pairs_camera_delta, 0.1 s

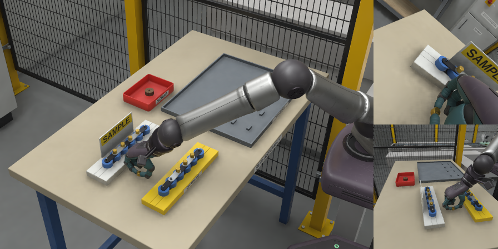R -143 154 1581, 0 78 63, -83 -35 43, 2, tips 18 34 105, 18 58 108, 7 43 70, -10 40 62, -21 39 56. Camera 1125, 0 -78 -63

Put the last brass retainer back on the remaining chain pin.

position x=+18 y=-22 z=-28 rotation rx=+0.0 ry=+0.0 rz=-0.1 grip=-2 thumb thumb_x=+0 thumb_y=+3 thumb_z=-1 index index_x=+0 index_y=-4 index_z=-2 middle middle_x=+0 middle_y=+0 middle_z=-3 ring ring_x=+0 ring_y=+0 ring_z=-2 little little_x=+0 little_y=+0 little_z=-1
